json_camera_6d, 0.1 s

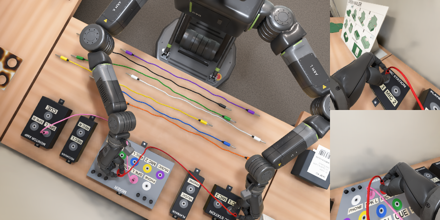R -172 230 1019, 28 68 68, -88 46 -11, 2, tips 15 35 124, 16 58 126, 7 44 66, -10 42 58, -21 41 53. L 257 373 1010, -53 50 69, -62 -78 9, 1, tips 15 -36 124, 16 -60 126, 7 -44 65, -10 -42 57, -22 -41 52. Base. Camera 1150, 1 -11 -99
{"right": {"position": [-0.172, 0.230, 1.019], "rotation": [0.385, 0.566, -0.729, -0.880, 0.463, -0.106], "gripper": 0.002, "thumb": [0.015, 0.035, 0.124], "index": [0.016, 0.058, 0.126], "middle": [0.007, 0.044, 0.066], "ring": [-0.010, 0.042, 0.058], "little": [-0.021, 0.041, 0.053]}, "left": {"position": [0.257, 0.373, 1.010], "rotation": [-0.583, 0.378, -0.719, -0.618, -0.781, 0.091], "gripper": 0.001, "thumb": [0.015, -0.036, 0.124], "index": [0.016, -0.060, 0.126], "middle": [0.007, -0.044, 0.065], "ring": [-0.010, -0.042, 0.057], "little": [-0.022, -0.041, 0.052]}, "base": [0.000, 0.000, 0.000]}

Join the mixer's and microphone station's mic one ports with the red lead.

{"right": {"position": [-0.172, 0.230, 1.022], "rotation": [0.386, 0.567, -0.728, -0.880, 0.462, -0.107], "gripper": 0.000, "thumb": [0.016, 0.040, 0.122], "index": [0.017, 0.053, 0.124], "middle": [0.007, 0.044, 0.067], "ring": [-0.010, 0.042, 0.060], "little": [-0.021, 0.041, 0.053]}, "left": {"position": [0.257, 0.372, 1.011], "rotation": [-0.584, 0.379, -0.718, -0.617, -0.781, 0.090], "gripper": 0.000, "thumb": [0.016, -0.043, 0.122], "index": [0.017, -0.053, 0.124], "middle": [0.007, -0.044, 0.065], "ring": [-0.011, -0.043, 0.057], "little": [-0.021, -0.041, 0.052]}, "base": [0.000, 0.000, 0.000]}
